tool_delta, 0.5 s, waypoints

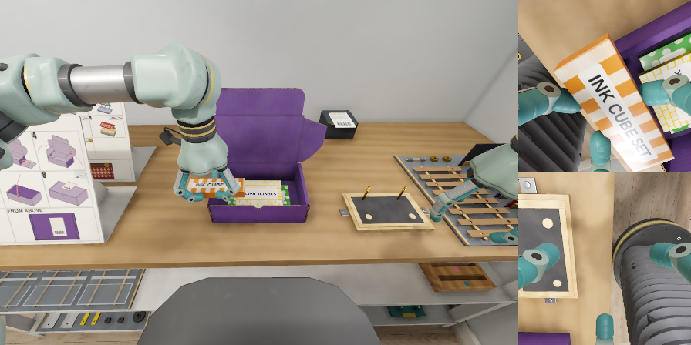R 388 324 232, 1 100 0, -47 0 -88, 85, tips 0 -51 147, 44 25 147, -44 26 146. L -103 340 302, 0 100 -1, -3 1 100, 43, tips 0 38 138, 23 -14 136, -18 -14 130. Base. Head 0 43. Camera 474, 0 68 73, 100 0 0

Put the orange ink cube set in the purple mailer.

R500500500500500500501t500500500i500501500m500500500 L410573523499500504485t500483493i503509499m500512497 B500500500
